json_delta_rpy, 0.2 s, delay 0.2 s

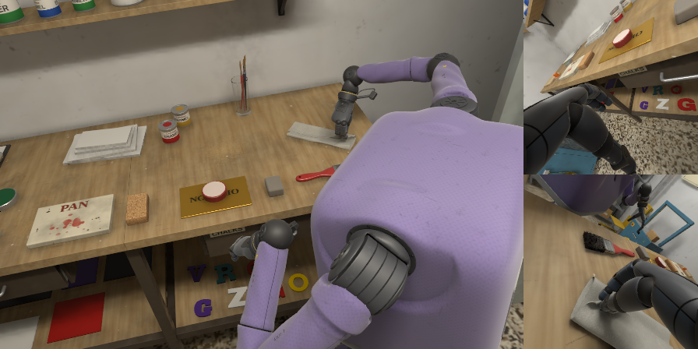R 435 -448 32, 1 0 -100, -1 100 0, 0, tips 16 32 108, 26 42 107, 7 42 107. L 399 163 24, 0 0 -100, -100 0 0, 83, tips 17 11 104, 26 -92 107, 7 -92 107. Camera -59 661 881, 48 -60 -64, -82 -56 -9

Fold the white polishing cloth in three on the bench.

{"right": {"position": {"x": -5.1, "y": 1.0, "z": -1.3}, "rotation": {"roll": 0.0, "pitch": 0.1, "yaw": 1.8}}}
